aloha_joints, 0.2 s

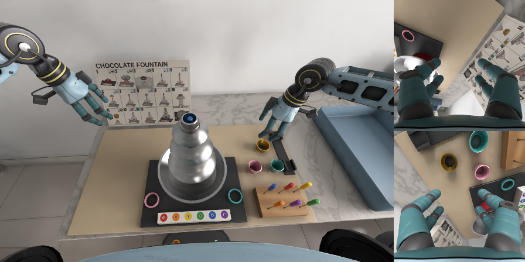R joints 109 66 -117 109 -80 71 57, 455 -267 194, 4 17 -99, -95 30 2, 65, tips 19 -40 131, 19 41 132, -19 40 131, -19 -40 131. L joints 82 68 -71 104 -83 89 61, 483 279 279, 11 -23 -97, 91 42 0, 65, tips 18 40 131, 19 -41 131, -19 -40 131, -19 40 131. Torso joints 731. Base. Head -3 54. Camera 127 -3 641, 59 -3 -81, -5 -100 0
[1.425, 1.185, -1.231, 1.813, -1.448, 1.554, 1.065, 0.58, 0.018, 0.040, 0.131, 0.019, -0.041, 0.131, -0.019, -0.040, 0.131, -0.019, 0.040, 0.131, 1.903, 1.160, -2.041, 1.909, -1.393, 1.238, 0.990, 0.58, 0.019, -0.040, 0.131, 0.019, 0.041, 0.132, -0.019, 0.040, 0.131, -0.019, -0.040, 0.131, 0.731, 0.000, 0.000, 0.000, -0.047, 0.941]

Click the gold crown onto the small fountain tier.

[1.425, 1.184, -1.232, 1.812, -1.448, 1.554, 1.065, 0.58, 0.018, 0.040, 0.131, 0.019, -0.041, 0.131, -0.019, -0.040, 0.131, -0.019, 0.040, 0.131, 1.790, 1.095, -2.109, 1.797, -1.509, 1.151, 1.085, 0.58, 0.019, -0.041, 0.131, 0.019, 0.041, 0.131, -0.019, 0.039, 0.131, -0.019, -0.039, 0.131, 0.731, 0.000, 0.000, 0.000, -0.049, 0.941]
